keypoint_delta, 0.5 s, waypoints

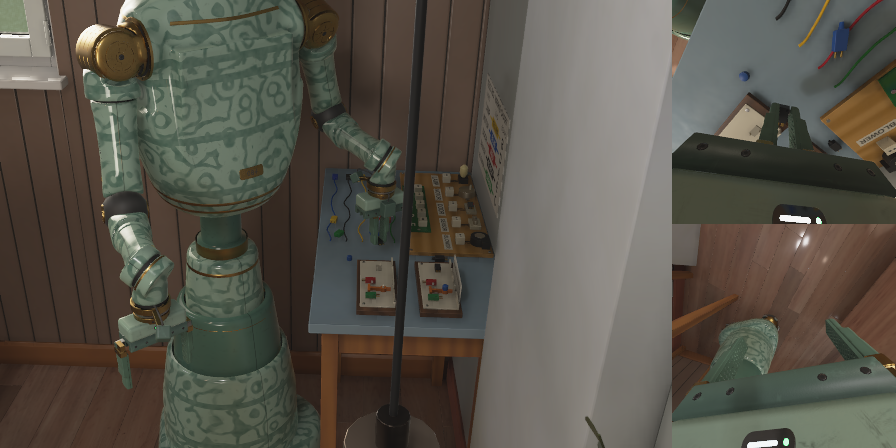R -310 910 1144, 0 100 0, -78 0 -62, 110. L 120 915 1662, 0 100 0, 88 0 47, 14. Base. Camera 972, 1 47 88, 100 -2 0

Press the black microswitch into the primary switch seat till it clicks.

R500500500 L497499453489499485509499513 B500500500
